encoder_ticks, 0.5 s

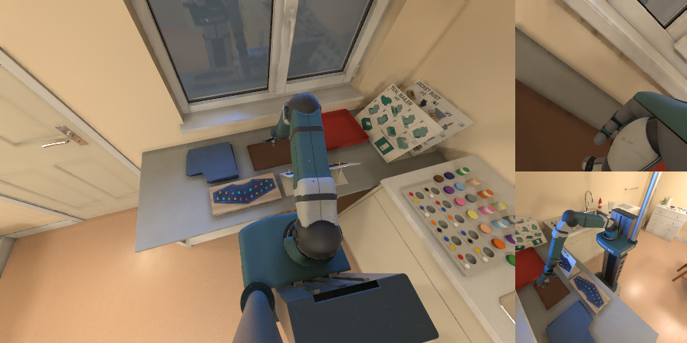R joints 8 65 88 -10 0, 683 -70 81, -1 0 -100, 99 -14 -1, 9, tips 15 30 124, 15 65 125, 7 43 74. Torso joints 778. Base. Camera 6 160 934, 50 -9 -86, -19 -98 0
2137,2788,3054,1934,2052,9,15,30,124,15,65,125,7,43,74,778,0,0,2048

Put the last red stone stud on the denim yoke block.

2202,2925,2771,2078,2047,10,15,30,124,15,65,125,7,43,74,778,0,0,2048
